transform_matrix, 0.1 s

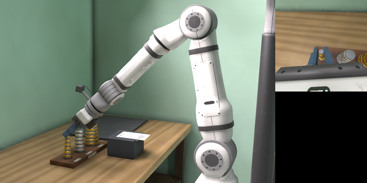R 579 15 114, 71 12 -69, 17 -99 0, 17. Base. Camera -77 1003 465, 36 -92 -17, -93 -37 2
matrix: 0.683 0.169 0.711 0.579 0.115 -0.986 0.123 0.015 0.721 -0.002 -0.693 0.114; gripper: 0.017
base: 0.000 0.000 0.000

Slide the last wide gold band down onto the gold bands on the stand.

matrix: 0.683 0.169 0.710 0.579 0.116 -0.986 0.123 0.016 0.721 -0.002 -0.693 0.114; gripper: 0.027
